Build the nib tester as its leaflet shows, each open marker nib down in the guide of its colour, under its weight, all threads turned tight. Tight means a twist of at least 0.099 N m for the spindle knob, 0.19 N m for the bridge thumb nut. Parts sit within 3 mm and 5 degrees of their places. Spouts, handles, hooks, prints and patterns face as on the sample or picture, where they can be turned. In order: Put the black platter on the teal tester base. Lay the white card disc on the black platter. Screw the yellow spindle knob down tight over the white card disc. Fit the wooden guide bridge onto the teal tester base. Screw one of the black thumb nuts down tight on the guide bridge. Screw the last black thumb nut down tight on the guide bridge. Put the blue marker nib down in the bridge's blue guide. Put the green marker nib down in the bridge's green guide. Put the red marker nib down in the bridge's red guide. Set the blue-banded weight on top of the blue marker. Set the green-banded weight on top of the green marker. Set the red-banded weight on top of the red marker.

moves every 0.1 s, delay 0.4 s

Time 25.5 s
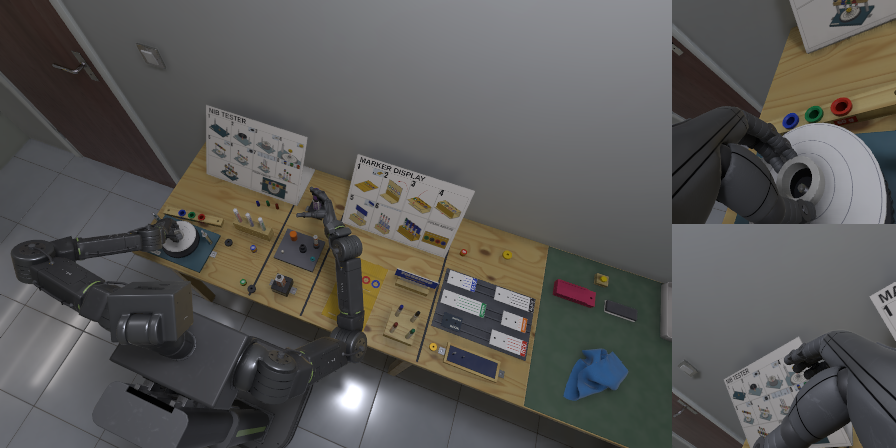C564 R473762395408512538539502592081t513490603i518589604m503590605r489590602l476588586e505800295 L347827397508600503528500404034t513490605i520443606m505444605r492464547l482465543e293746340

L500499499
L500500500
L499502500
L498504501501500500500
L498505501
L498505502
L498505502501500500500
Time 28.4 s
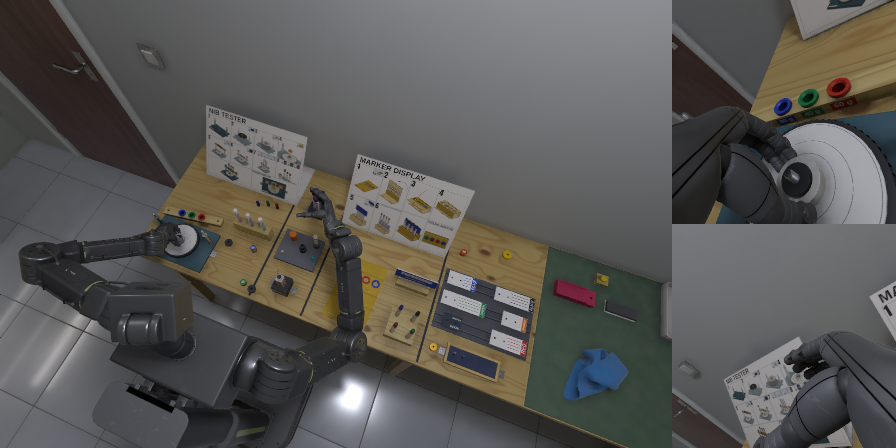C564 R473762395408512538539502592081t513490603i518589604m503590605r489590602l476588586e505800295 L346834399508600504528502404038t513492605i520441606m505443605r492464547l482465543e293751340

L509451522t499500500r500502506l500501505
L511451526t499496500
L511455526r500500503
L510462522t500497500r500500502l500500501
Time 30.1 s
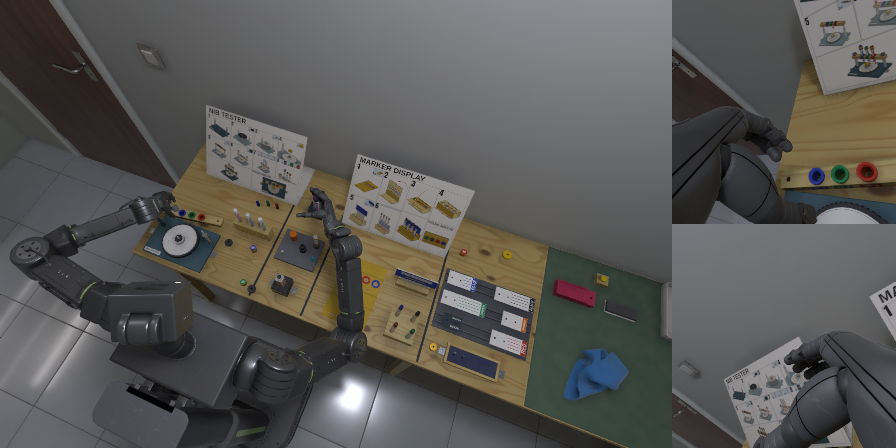C564 R473762395409512539539502592081t513490603i518589604m503590605r489590602l476588586e506800292 L351803412508600504528501404050t513492605i520429606m505430605r492466555l482467550e295747340

B474469495
B484481497
hold
B501495499
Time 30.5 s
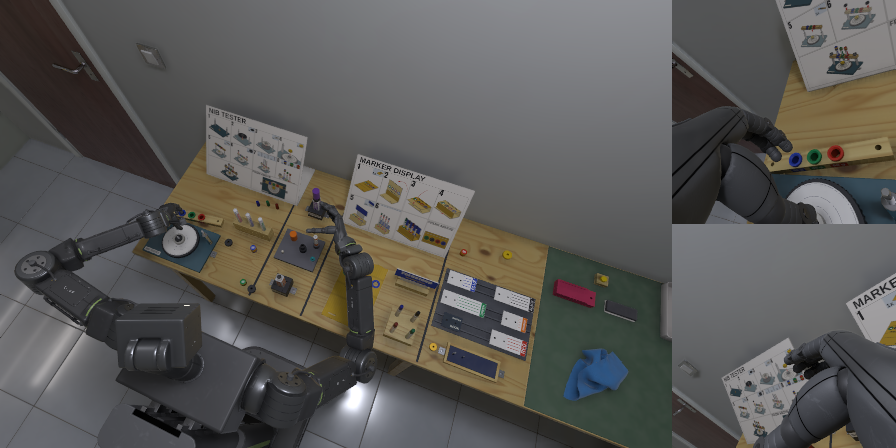C564 R486762375409512540541502591081t513490603i518589604m503590605r489590602l476588586e516800273 L364802395508600505526502403050t513492605i520429606m505430605r492466555l482467550e306746325

B504490498
B505481497
B505474495
B506467494
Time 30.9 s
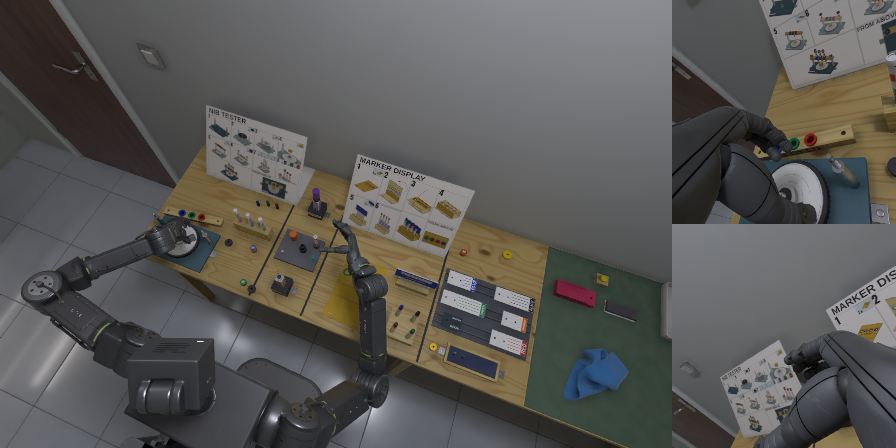C564 R490762367410512541541502591081t513490603i518589604m503590605r489590602l476588586e520800267 L368802388508600504525502403050t513492605i520429606m505430605r492466555l482467550e310747320

B507461493
B509455493
B510450492
B512445490
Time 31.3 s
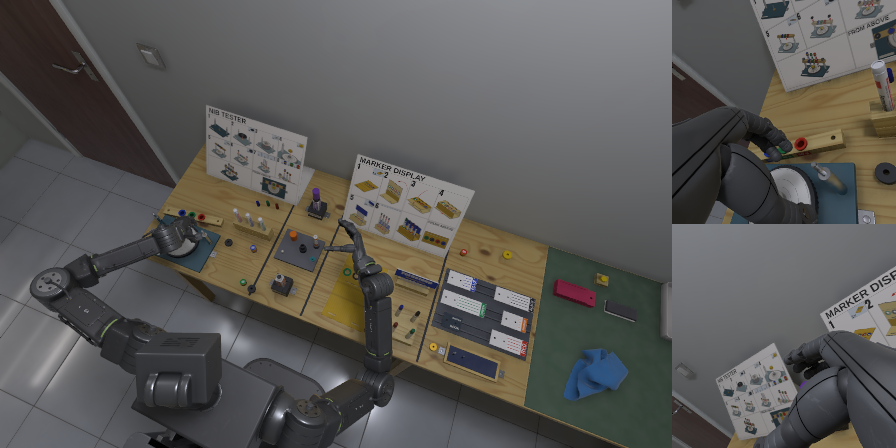C564 R500762366410512542542502590081t513490603i518589604m503590605r489590602l476588586e530800263 L378803388509600504524502403050t513492605i520429606m505430605r492466555l482467550e321747319

B512441489
B513436489
B513433489
B514430488
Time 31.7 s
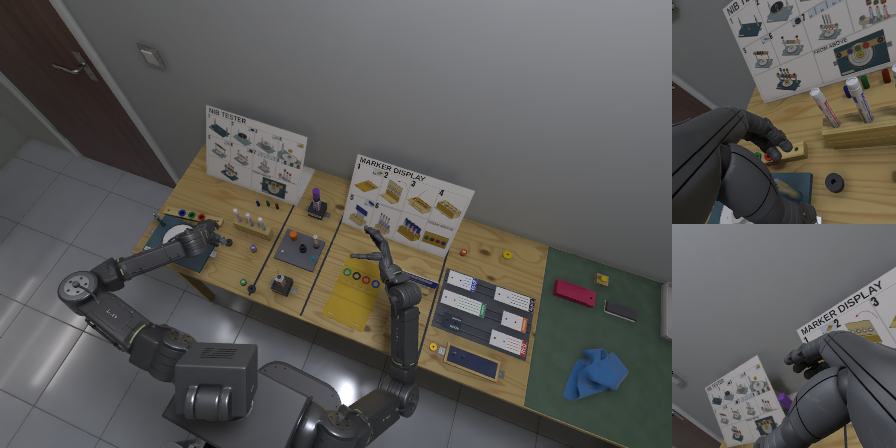C564 R521762360411512544544502590081t513490603i518589604m503590605r489590602l476588586e550800256 L400803384509600504522502402050t513492605i520429606m505430605r492466555l482467550e342747317

B514428487
B515425487
B515424487
B515424487
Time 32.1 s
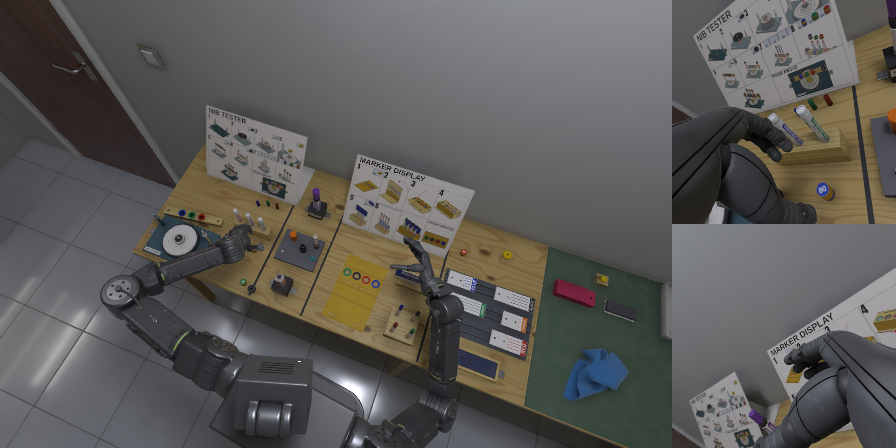C564 R551762351412512547547502588081t513490603i518589604m503590605r489590602l476588586e577800246 L431803379509600503519502402050t513492605i520429606m505430605r492466555l482467550e371747314

B515425487
B515426487
B515427487
B514429487
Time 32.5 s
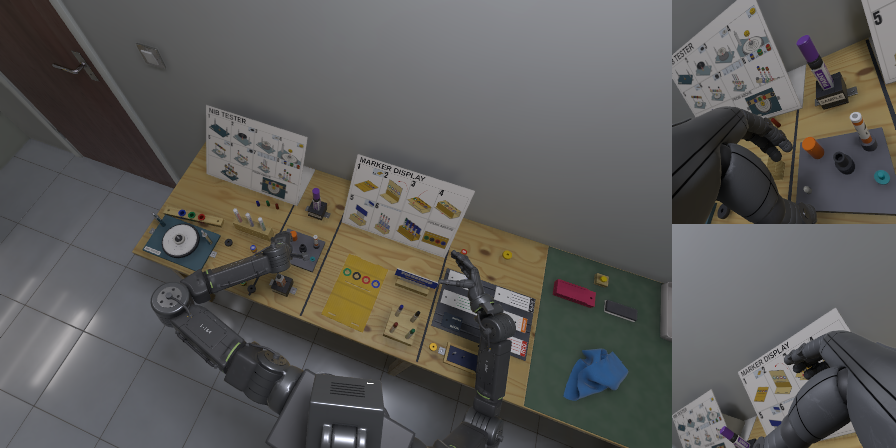C564 R586762339414512550551502586081t513490603i518589604m503590605r489590602l476588586e608800233 L466803372509600503515502401050t513492605i520429606m505430605r492466555l482467550e405747308

B514431488
B513435489
B512439490
B511444490
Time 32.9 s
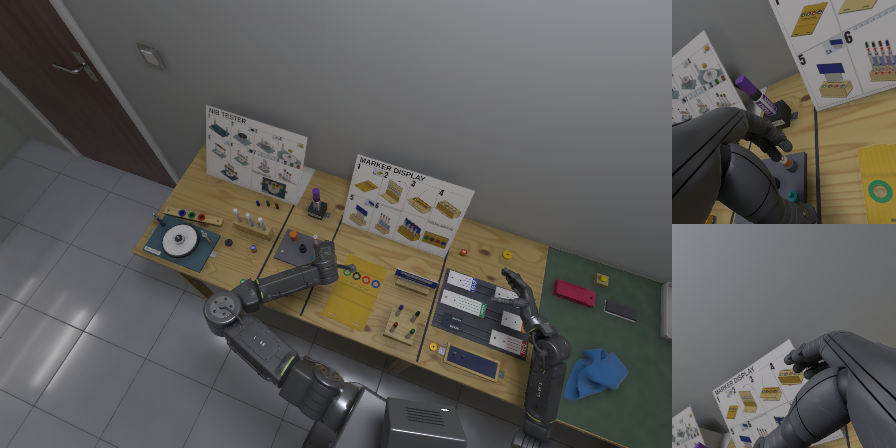C564 R619762326416512553554502584081t513490603i518589604m503590605r489590602l476588586e637800220 L501803363509600503512502401050t513492605i520429606m505430605r492466555l482467550e437747302

B511448491
B510454492
B508459493
B507466494
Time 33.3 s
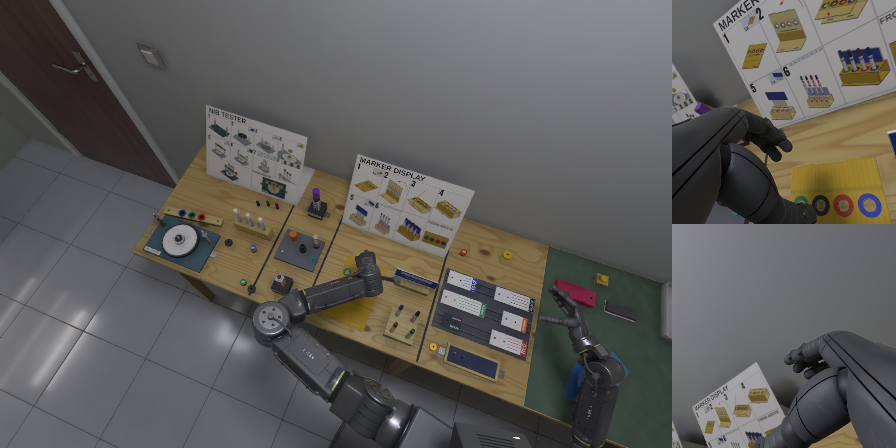C564 R648762314418512556556502583081t513490603i518589604m503590605r489590602l476588586e662800208 L532803354509600503508502400050t513492605i520429606m505430605r492466555l482467550e464747296

B506472495
B504479496
B503485497
B502492499
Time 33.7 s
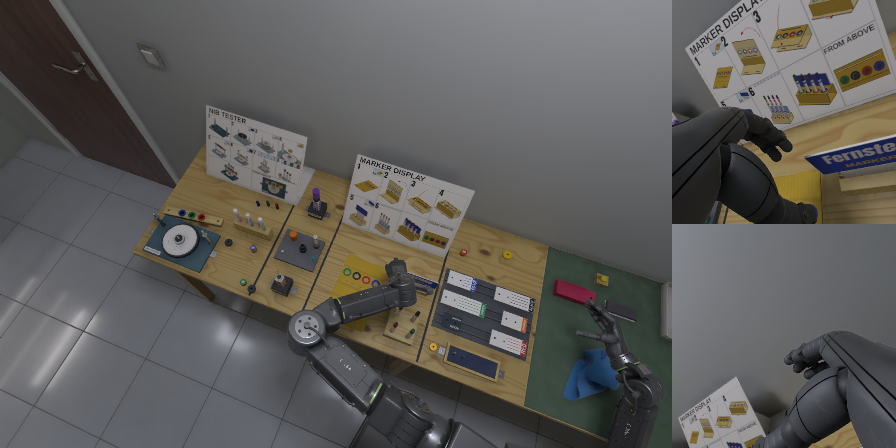C564 R668762305419512558558502581081t513490603i518589604m503590605r489590602l476588586e678800199 L553803348509600502506502400050t513492605i520429606m505430605r492466555l482467550e483747291

B505495499
B515492498
B529484496
B541476495
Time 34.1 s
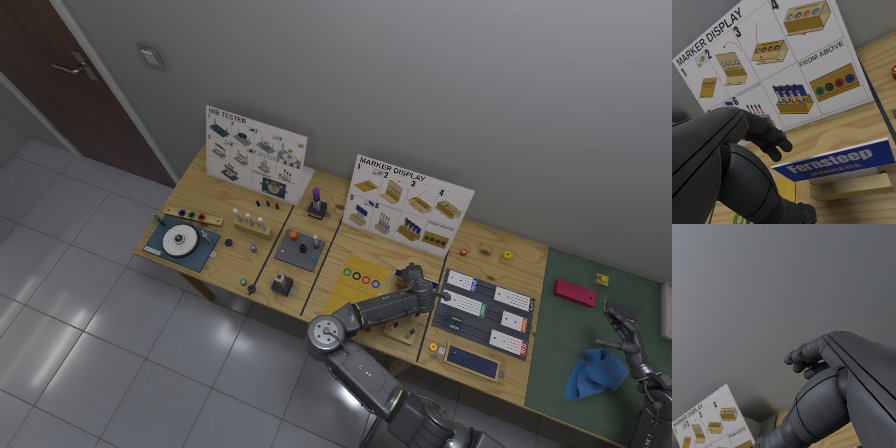C564 R677762300420512558559502581081t513490603i518589604m503590605r489590602l476588586e685800195 L562803345509600502505502400050t513492605i520429606m505430605r492466555l482467550e490747289

B547472493
B546473493
B539478494
B526485497
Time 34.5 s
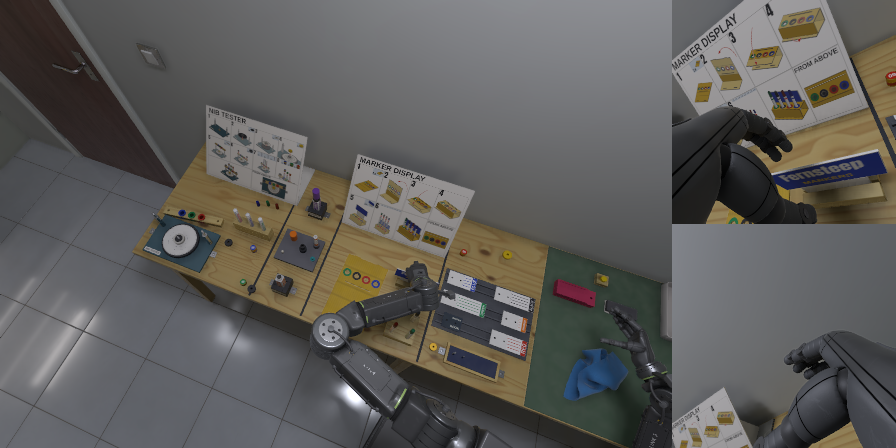C564 R683761303420512559560502580081t513490603i518589604m503590605r489590602l476588586e695800199 L569803349510599502504502400050t513492605i520429606m505430605r492466555l482467550e501747295

hold
hold
hold
hold
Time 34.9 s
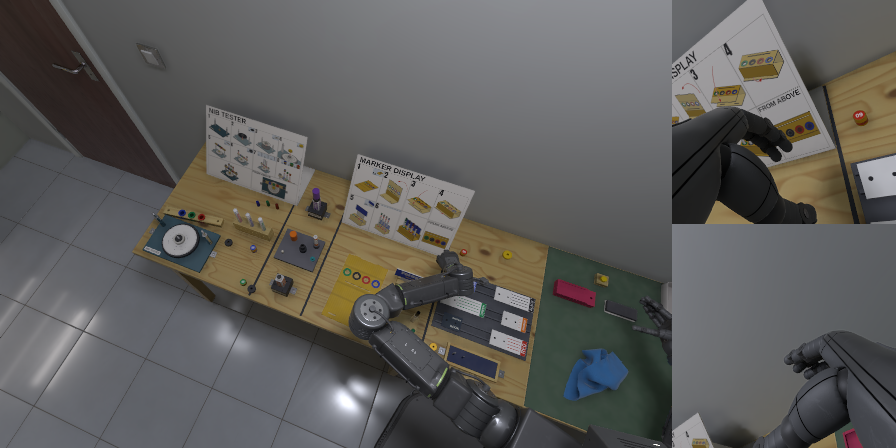C564 R708763311421512560561503579081t513490603i518589604m503590605r489590602l476588586e712800205 L593803358509600502503502400050t513492605i520429606m505430605r492466555l482467550e520746304

hold
hold
hold
hold
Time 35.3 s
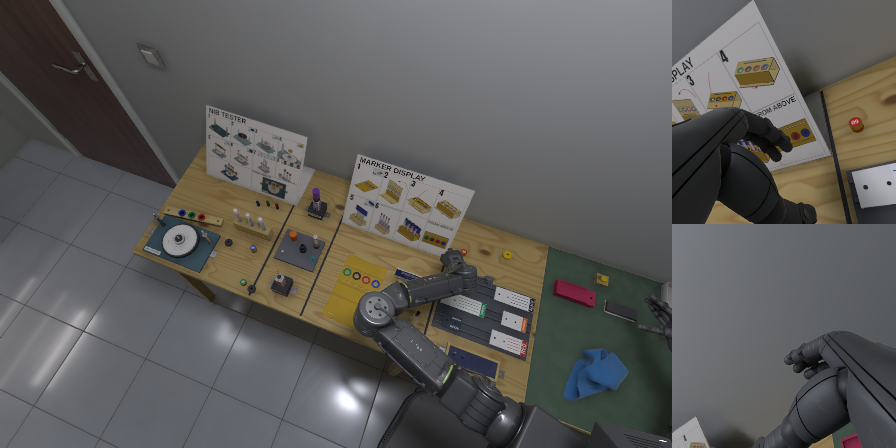C564 R706761310421512560561502579081t513490603i518589604m503590605r489590602l476588586e712800205 L592802357510600502503502400050t513492605i520429606m505430605r492466555l482467550e520746304

hold
hold
hold
hold
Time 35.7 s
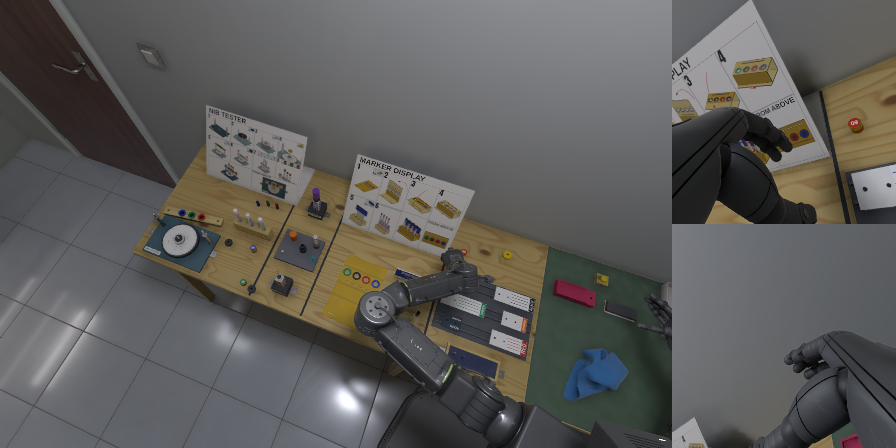C564 R707762311421512560561502579081t513490603i518589604m503590605r489590602l476588586e712800205 L593803358509600502503502400050t513492605i520429606m505430605r492466555l482467550e520747304

L501499499t500501500i499499500m500498500
L504501500t500506500i499493500m500493500
L509503502t500508500i500492500m500491500
L519508506500501501500
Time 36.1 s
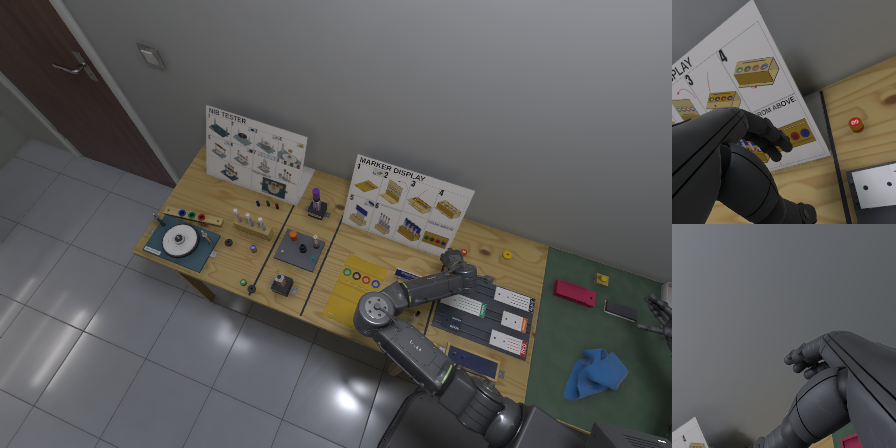C564 R707762311421512560561502579081t513490603i518589604m503590605r489590602l476588586e712800205 L593803358509600502503502400050t513492605i520429606m505430605r492466555l482467550e520747304

L529512511500502501500
L540518516500503502500
L548522519500503502500e546549524
L554524521500503503500e553537527
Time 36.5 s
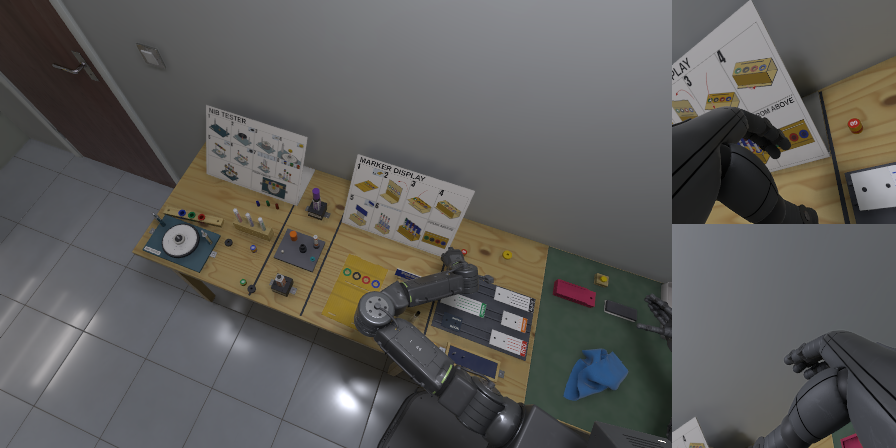C564 R707762311421512560561502579081t513490603i518589604m503590605r489590602l476588586e712800205 L595804359509600502503502400062t513498605i520423606m505423605r492466555l482467550e522751306

L557524522500503502500e557523528
L558524522501504503500e559520524
L557524522501504502500e561521519
L557524522501504502500e563521514
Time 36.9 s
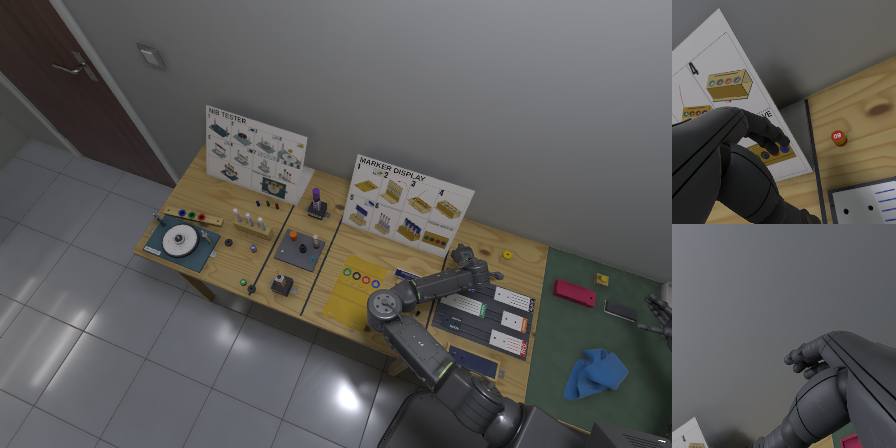C564 R707762311421512560561502579081t513490603i518589604m503590605r489590602l476588586e712800205 L608810365507600501500501400066t513500605i520422606m505421605r492466555l482467550e535767313

L557524523501503502500e565519510
L557524523501503502500e567515507
L555524522501503502500e568511503
L549522519501503502500e563506500
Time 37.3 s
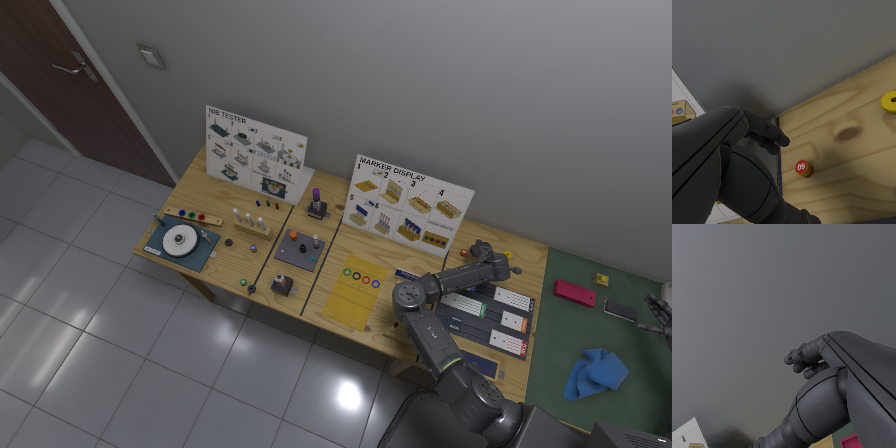C564 R707762311421512560561502579081t513490603i518589604m503590605r489590602l476588586e712800205 L627818372504600500495500400067t513500605i520421606m505421605r492466555l482467550e555774320

L541518516501503501500
L530513512501502501500
L520508508
L510504504
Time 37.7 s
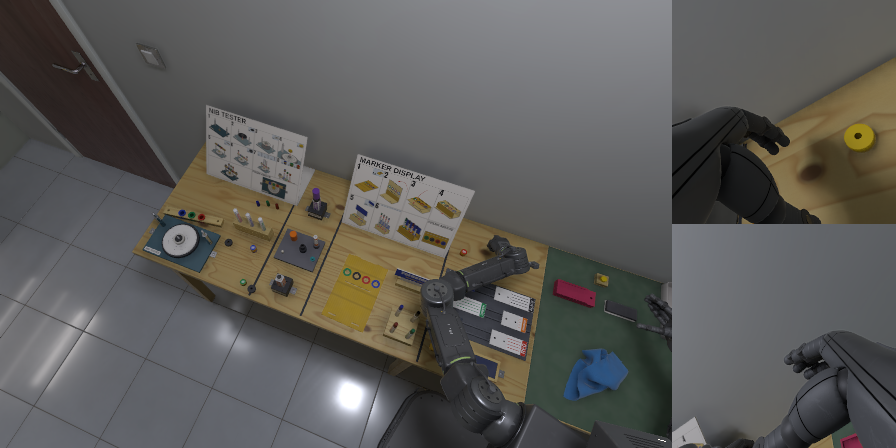C564 R707762311421512560561502579081t513490603i518589604m503590605r489590602l476588586e712800205 L646827380501600500492500400067t513500605i520421606m505421605r492466555l482467550e577778322

hold
hold
hold
hold
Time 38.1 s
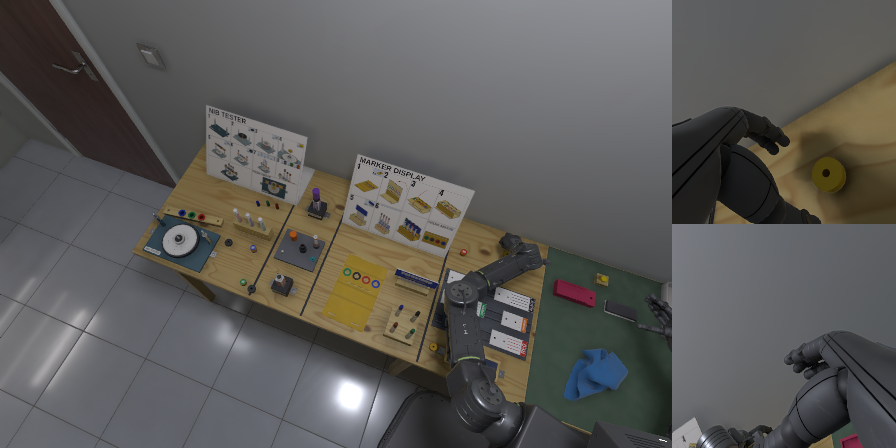C564 R707762311421512560561502579081t513490603i518589604m503590605r489590602l476588586e712800205 L656832384500600500489500401067t513500605i520421606m505421605r492466555l482467550e589778321

L502505499t500496500i500503500m500505500
L504511498
L506517497t500496500i500503500m500505500
L506519497t500496500i500503500m500505500
L504519497t500496500i500503500m500505500
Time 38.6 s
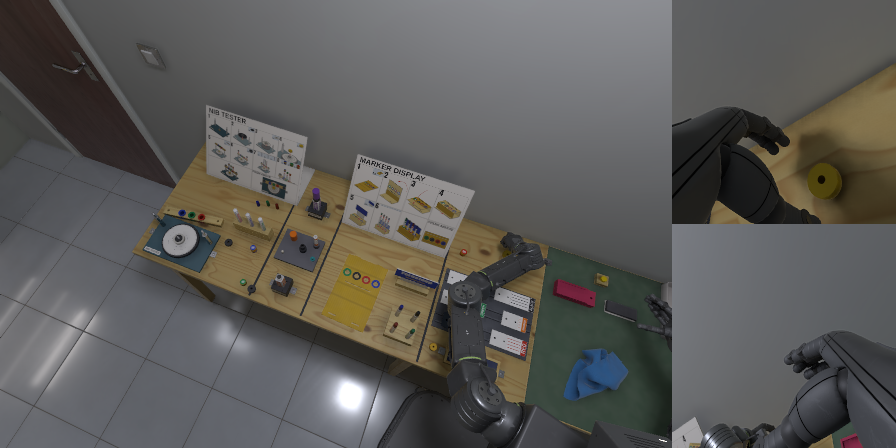C564 R707762311421512560561502579081t513490603i518589604m503590605r489590602l476588586e712800205 L657832384500600500489500401067t513500605i520422606m505421605r492466555l482467550e590778321

L502517498t500496500i500503500m500505500
L501514498t500496500i500504500m500505500
L500510499t500496500m500505500
Lt500496500i500504500m500505500
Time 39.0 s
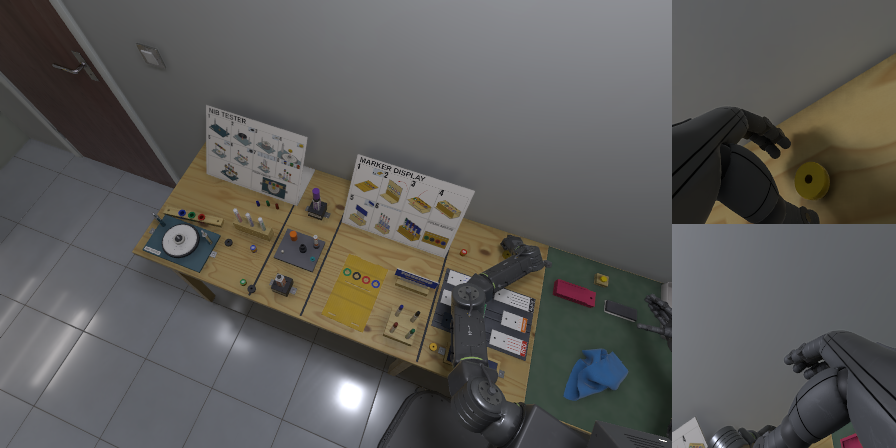C564 R707762311421512560561502579081t513490603i518589604m503590605r489590602l476588586e712800205 L659837384500600500490500401056t513495605i520425606m505427605r492466555l482467550e593780319

L499502499t500496500i500504500m500505500
Lt500496500i500504500m500505500
Lt500496500i500505500m500505500
Lt500496500i500506500m500505500
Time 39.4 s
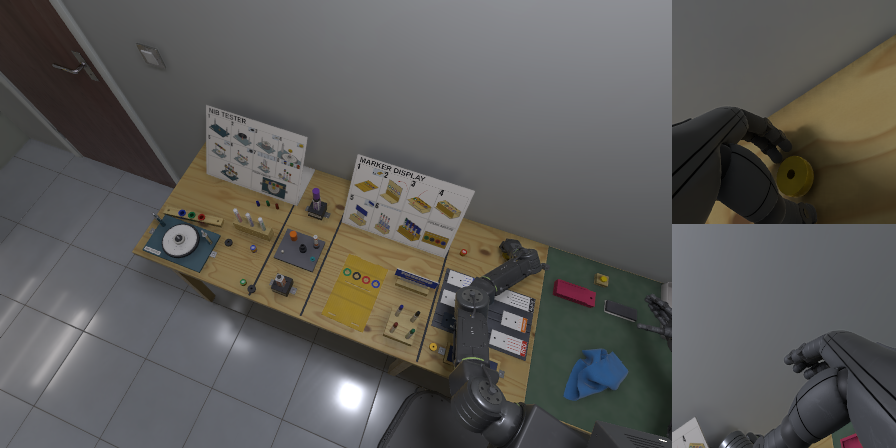C564 R707762311421512560561502579081t513490603i518589604m503590605r489590602l476588586e712800205 L659842384500600500489500401047t513491605i520430606m505433605r492466555l482467550e595781318

Lt500496500i500506500m500505500
Lt500496500i500506500m500505500
Lt500495500i500506500m500505500
Lt500500499i500507500m500500499
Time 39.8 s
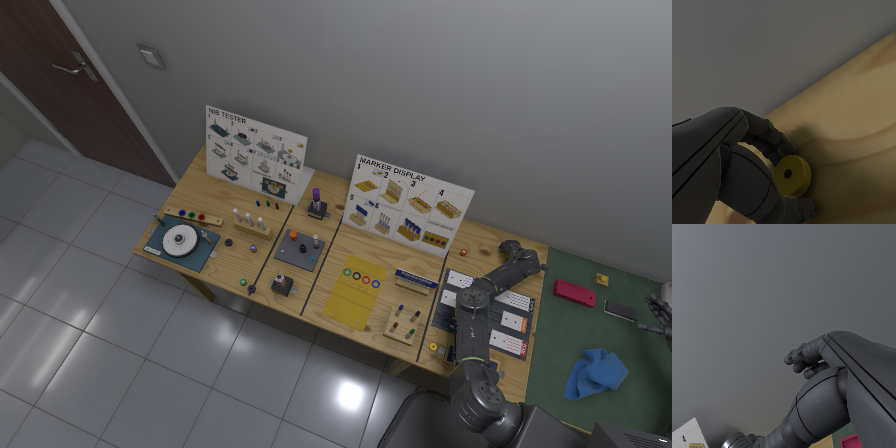C564 R707762311421512560561502579081t513490603i518589604m503590605r489590602l476588586e712800205 L659843384500600500489500401037t513487605i520435606m505439605r492466555l482467550e595781318

Li500507500m500499500
Lt500493499i499503499m500504499
Lt501483497i499505498m500508498r500500498l500499499
Lt501482497l501500498
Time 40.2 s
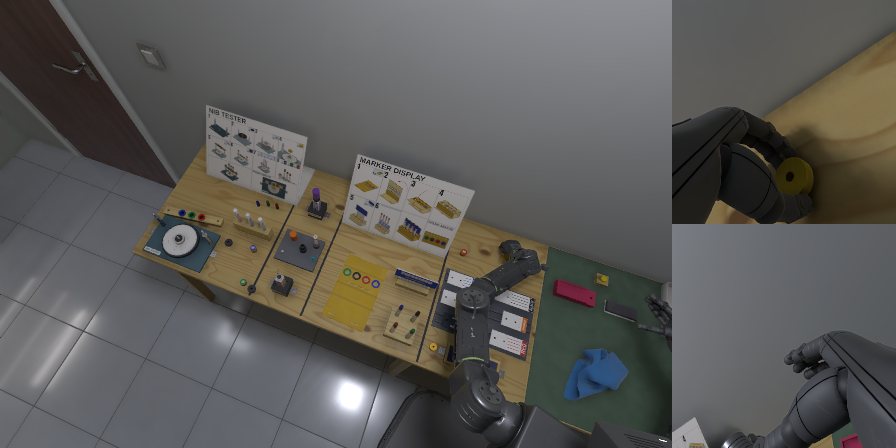C564 R707762311421512560561502579081t513490603i518589604m503590605r489590602l476588586e712800205 L659843384500600500489500401029t513484605i520442606m505443606r492466555l482467550e595781318

Lt501482497i499507498r500500497
L499496499t501482496i499508498m500508497l501500498
L499492499r500500498l500500498
L500483497500501500500m500509497r500500498l500500498
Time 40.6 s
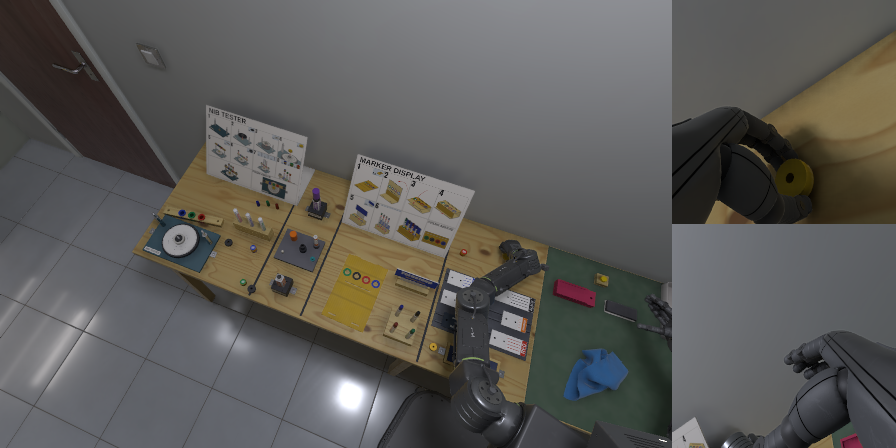C564 R707762311421512560561502579081t513490603i518589604m503590605r489590602l476588586e712800205 L659843384500600500489500401027t513484604i520443606m505444605r492466555l482467549e595781318

L502473493r500500498l500500498
L505466483500505500500
L509464470500510500500t502482496i498509498r500500498l500500498
L514465457499515500500t502480495i498510497m499510496r500500498e478495506
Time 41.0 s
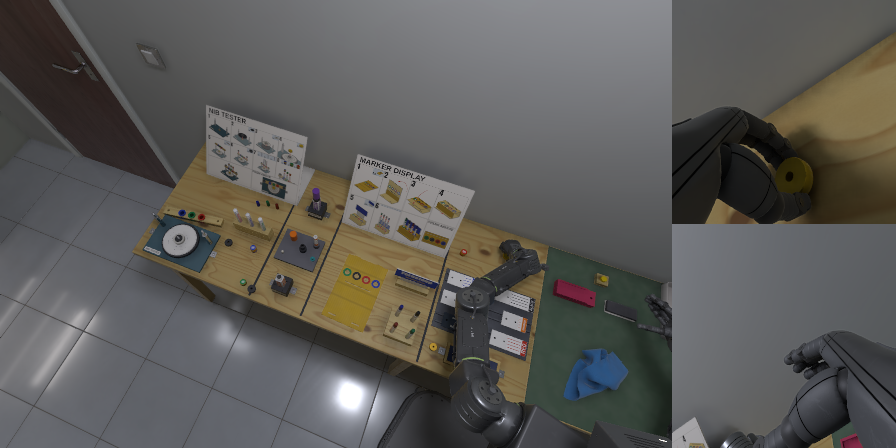C564 R707762311421512560561502579081t513490603i518589604m503590605r489590602l476588586e712800205 L659842384500600500490500401027t513483605i521443606m505444605r492466552l483467547e594781318

L517466448499518500500t502478494i498511497m499511495r500500498l500499498e481494506
L518466444499519500500t502476493i498512496m499512495r500499498
L519467443500520500500e489490506
L519466443500520500500l500499500e494480510
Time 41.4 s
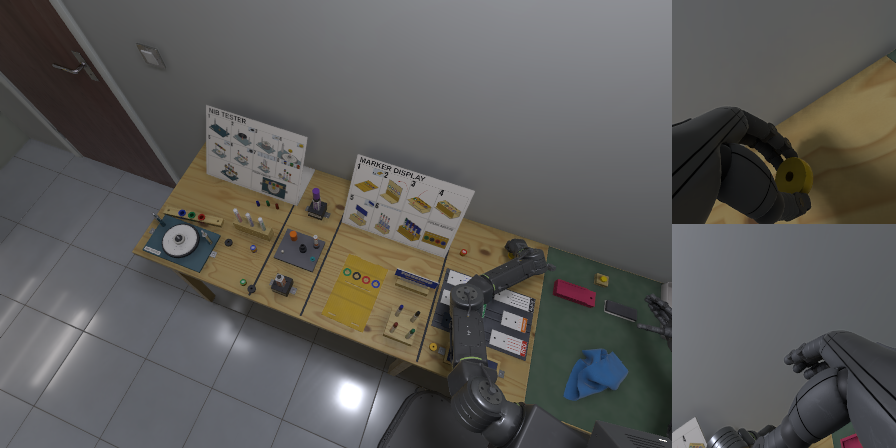C564 R707762311421512560561502579081t513490603i518589604m503590605r489590602l476588586e712800205 L661831378500600501483501402027t513483605i520443606m506444606r492466550l482467545e588780320

L520467442499520500500r499499499l500499500e498469513
L519467442499519500500e503462514
L519468442499519500500e508458513
L517469446499518500500e510457511
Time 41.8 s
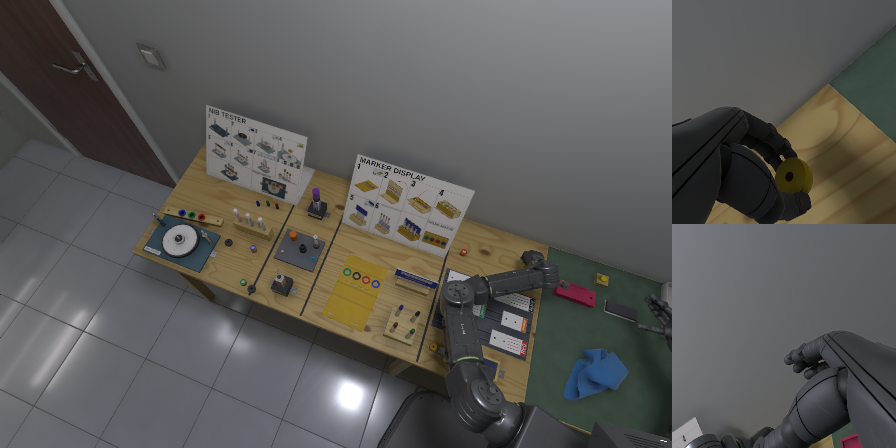C564 R707762311421512560561502579081t513490603i518589604m503590605r489590602l476588586e712800205 L667820360500600501462501408026t513483605i520444605m505444605r492466548l482466543e583776323

L515473453499516500500e511457509
L512478463499513500500e511464506
L508485474499509501500e510475503
L505490483499506501500e508485501
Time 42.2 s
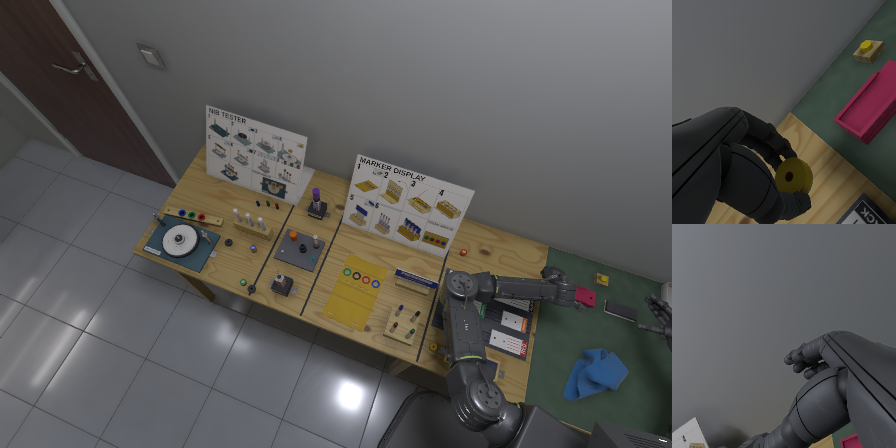C564 R707762311421512560561502579081t513490603i518589604m503590605r489590602l476588586e712800205 L674809341500600501442501418026t513482605i520443605m505444605r491465547l482465543e584763327

Le505493500
hold
hold
hold
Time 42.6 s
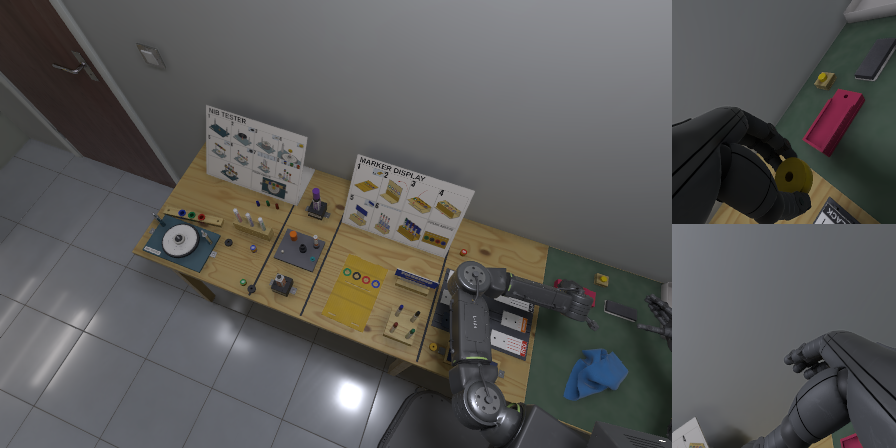C564 R707762311421512560561502579081t513490603i518589604m503590605r489590602l476588586e712800205 L678802329500600501431501427026t513482605i520443605m505444605r491465547l482465543e587753329

B499501500
B494507501
B485518503
L496498499500500499500 B475530505
B467540506
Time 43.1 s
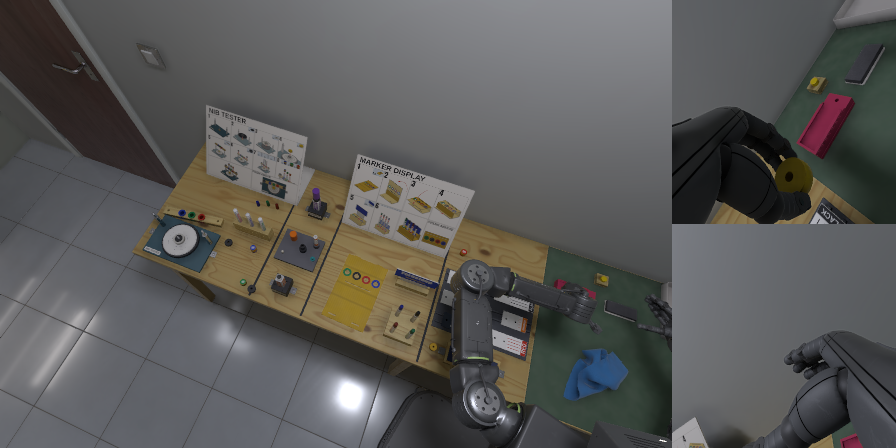C564 R707762311421512560561502579081t513490603i518589604m503590605r489590602l476588586e712800205 L678802328500600500430500428026t513482605i520443605m505444605r491465547l482465543e588753329

B463544507
B465542506
B471535506
B480525504
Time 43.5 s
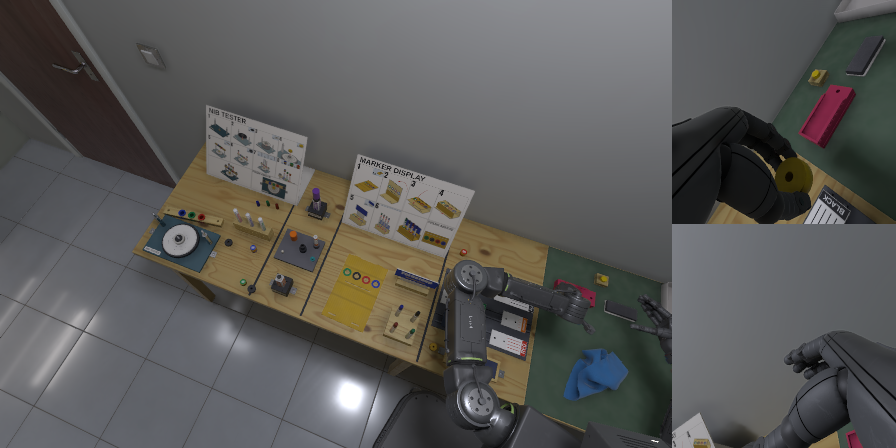C564 R696762311421511560560502580081t513490603i518589604m503590605r489590602l476588586e698800205 L667802328499600500431500428026t513482605i520443605m505444605r491465547l482465543e571753328

B490512502
B497504500
B499504501
B498510501
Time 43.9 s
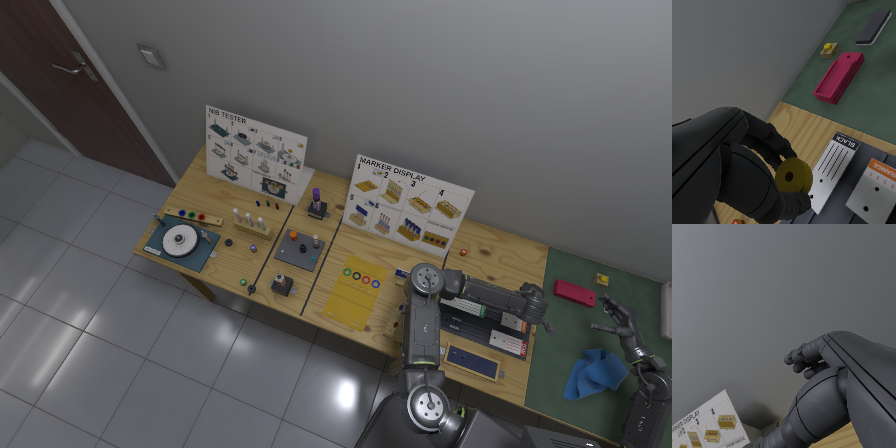C564 R671762311420512558559502581081t513490603i518589604m503590605r489590602l476588586e679800206 L642801327501600500432500427026t513482605i520443605m505444605r491465547l482465543e551753326

B496516502
B494522503
B492526504
B491531504
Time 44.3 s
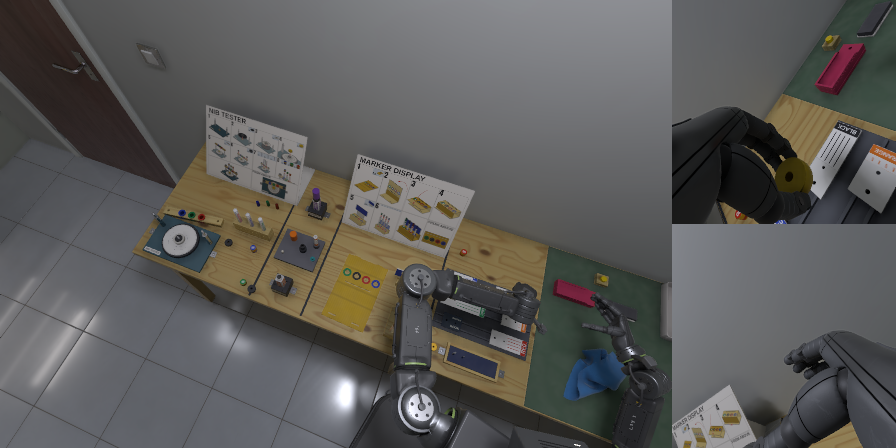C564 R670763312419511558559503581081t513490603i518589604m503590605r489590602l476588586e676800207 L641802328500600500432500426026t513482605i520443605m505444605r491465547l482465543e548753326

B490535504
B489539504
B488543505
Lt501477493r500499499 B486547506
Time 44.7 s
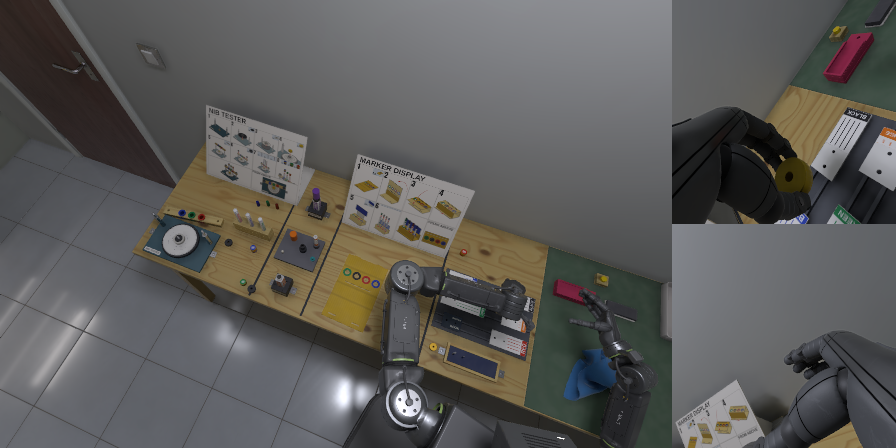C564 R659762315419512557558502582081t513490603i518589604m503590605r489590602l476588586e666800211 L629801332500600500433500426026t513482605i520443605m505444605r491465547l482465543e537753329

B485551507
B484554507
B484558507
B483561508
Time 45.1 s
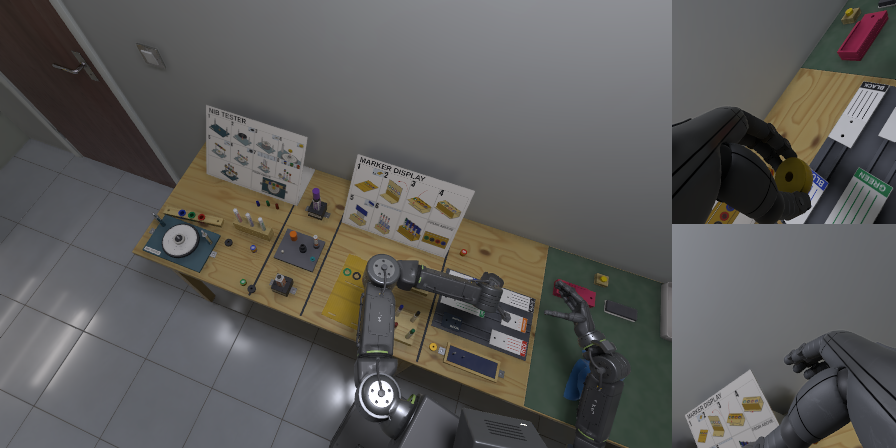C564 R642762322418512556557502582081t513490603i518589604m503590605r489590602l476588586e649800218 L612802338500600500434500425026t513482605i520443605m505444605r491465547l482465543e518753335

B482564509
B480566509
B480569508
B479571509
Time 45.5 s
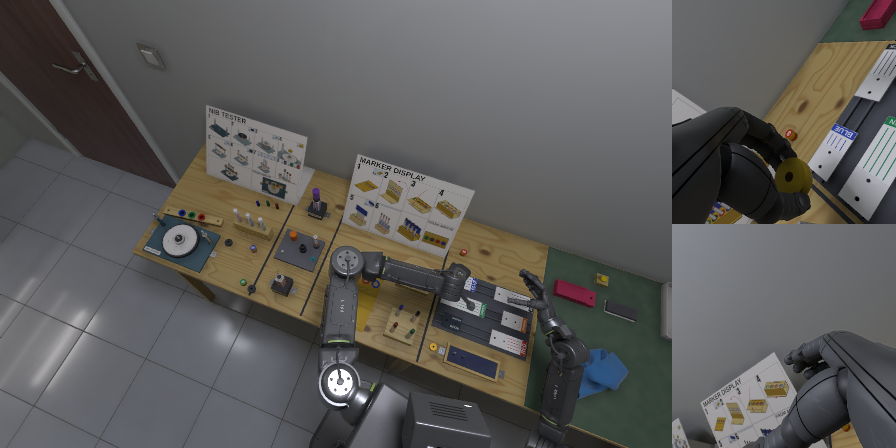C564 R617762331417512555555502583081t513490603i518589604m503590605r489590602l476588586e626800227 L587801346500600500435500424026t513482604i520444605m505444605r491464547l482465543e492753341

B479573509
B479574510
B479575509
B478576510
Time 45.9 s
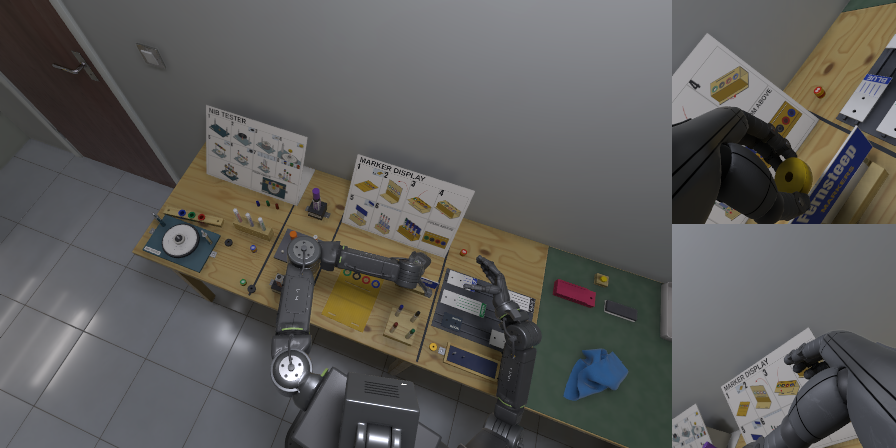C564 R586762341416512553553502585081t513490603i518589604m503590605r489590602l476588586e598800238 L556801355500600500437500422026t513482604i520444605m505444605r491464547l482465543e461753348

B477576510
B477576510
L499499499 B478576510
B478576510
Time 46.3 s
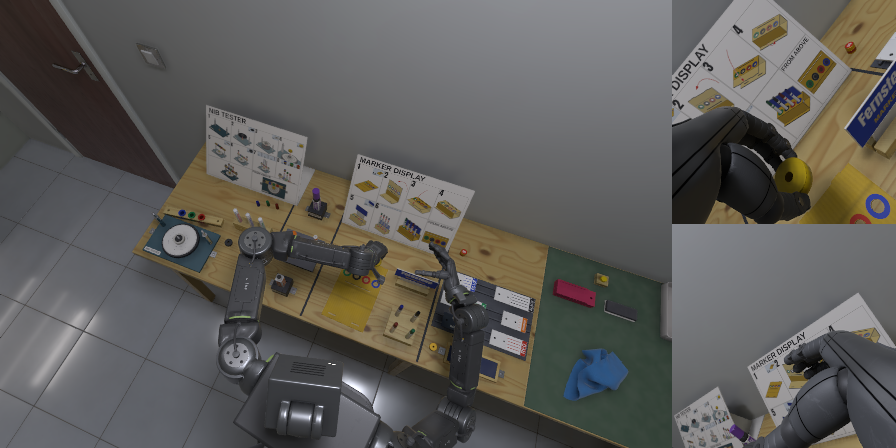C564 R552762352414512550551502586081t513490603i518589604m503590605r489590602l476588586e566800249 L522802365500600500439500420026t513482604i520444605m505444605r491464547l482465543e427753355

B479576510
B479575509
B479573509
B479571509
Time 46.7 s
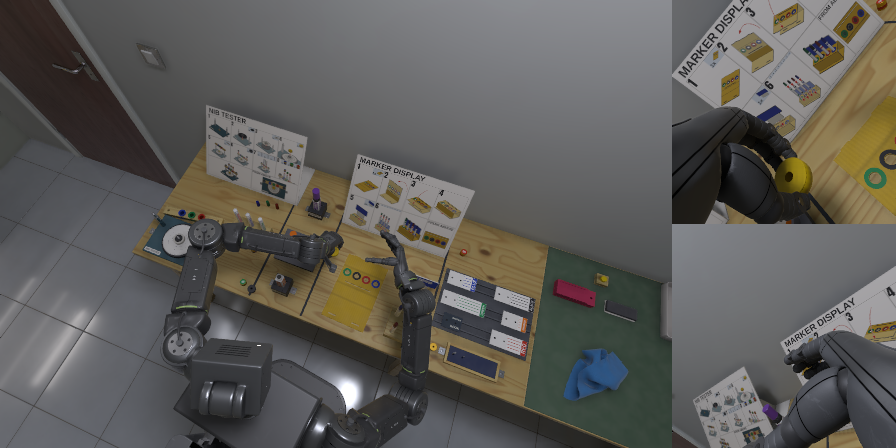C564 R517762361413512548548502588081t513490603i518589604m503590605r489590602l476588586e534800259 L486801373500600500442500419026t513482604i520444605m505444605r491464547l482465543e392753361

B480569509
B481567508
B481564508
B482561508
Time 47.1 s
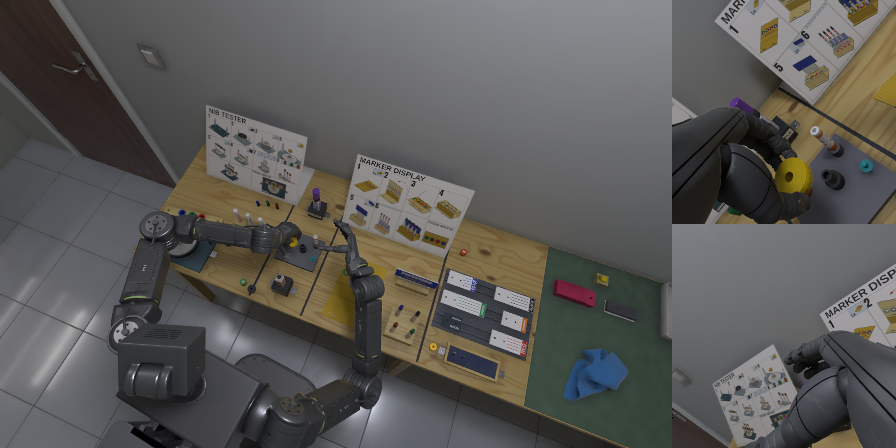C564 R483762370412512545546502589081t513490603i518589604m503590605r489590602l476588586e503800268 L451802381500600500444500417026t513482604i520444605m505444605r491464547l482465543e358753366

B483558508
B484555507
B485551506
B487548506
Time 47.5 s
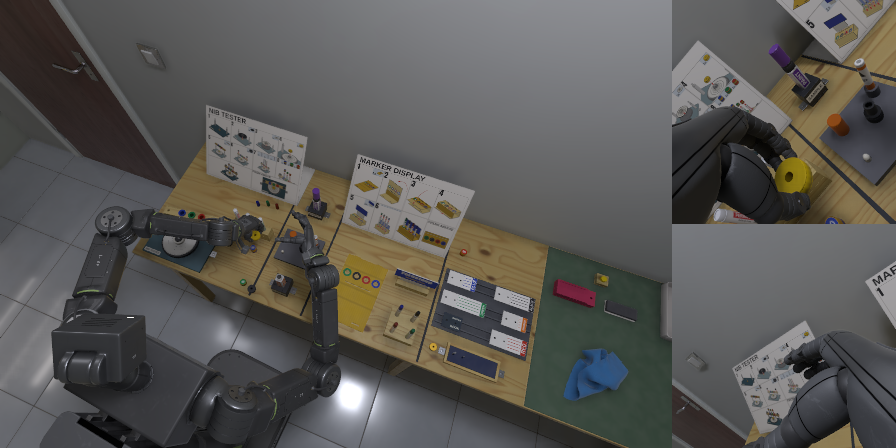C564 R452762376411512543544502590081t513490603i518589604m503590605r489590602l476588586e475800275 L420802387500600500446500416026t513482604i520444605m505444605r491464547l482465543e328753370

B488544506
B489540505
B490535504
B491530504
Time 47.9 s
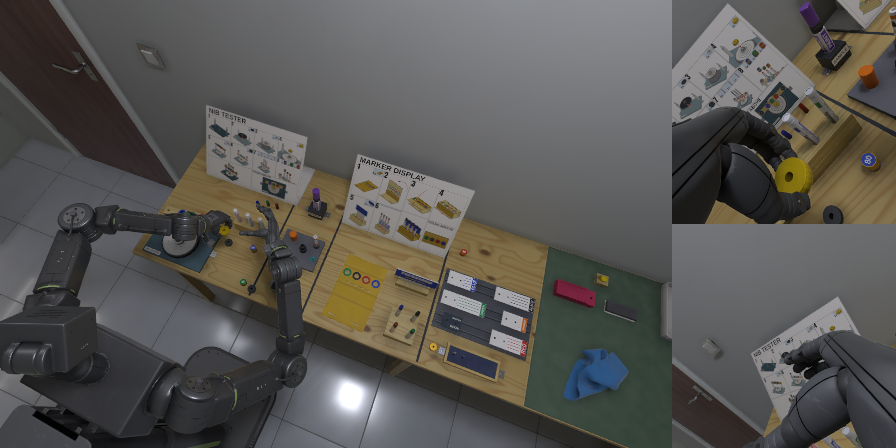C564 R426762381410512542542502591081t513490603i518589604m503590605r489590602l476588586e453800280 L395802391500600500448500415026t513482604i520444605m505444605r491464547l482465543e303753372

B492526504
B494521503
B496517502
B497512501
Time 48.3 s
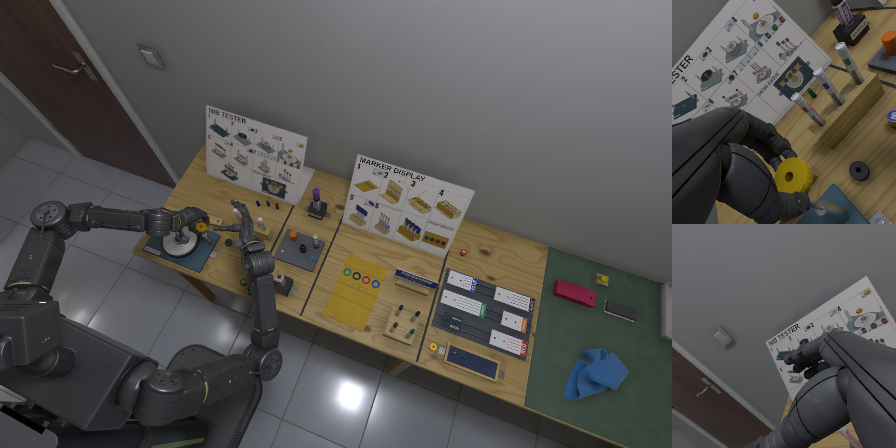C564 R408762384409512540541502591081t513490603i518589604m503590605r489590602l476588586e437800283 L376802394500600500449500414026t513482604i520444605m505444605r491464547l482465543e287753374

B498507501
B499505501
B502513502
B505528503
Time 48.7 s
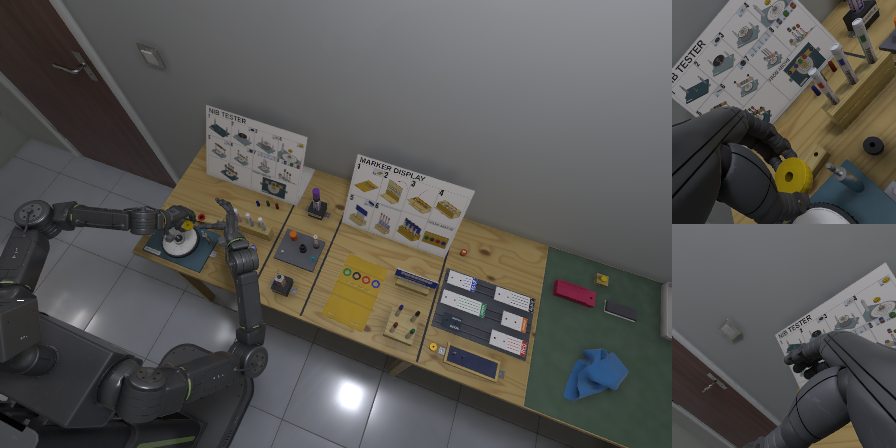C564 R399762386409512539540502592081t513490603i518589604m503590605r489590602l476588586e429800285 L367802396500600500450500414026t513482604i520444605m505444605r491464547l482465543e278753374

B507543505
B508553506
B509555507
B508550506
